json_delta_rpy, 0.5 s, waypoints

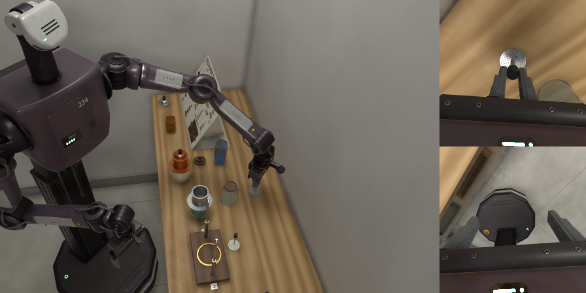R 365 -90 101, 0 0 -100, 0 -100 0, 110. L 566 461 59, 0 1 -100, -2 -100 -1, 18. Base. Camera 868 -423 1211, -34 61 -72, 84 55 6

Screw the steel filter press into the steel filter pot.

{"right": {"position": {"x": 0.1, "y": 0.1, "z": 0.0}, "rotation": {"roll": 0.1, "pitch": -0.1, "yaw": 0.0}}, "left": {"position": {"x": -9.5, "y": -21.2, "z": 92.4}, "rotation": {"roll": -0.2, "pitch": -0.1, "yaw": 1.9}, "grip": 0.00}, "base": {"forward": -0.1, "left": 0.1, "turn_left": 0.0}}
